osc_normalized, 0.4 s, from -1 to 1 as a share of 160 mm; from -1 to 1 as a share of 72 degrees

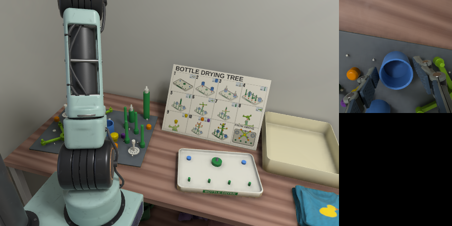R 357 207 54, 0 0 -100, -52 86 0, 66. Base. Camera -325 -262 747, 80 19 -57, 27 -96 5

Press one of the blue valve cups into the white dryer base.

[0.000, 0.000, 0.000, 0.000, 0.000, 0.000, 0.61, 0.000, 0.000, 0.000]
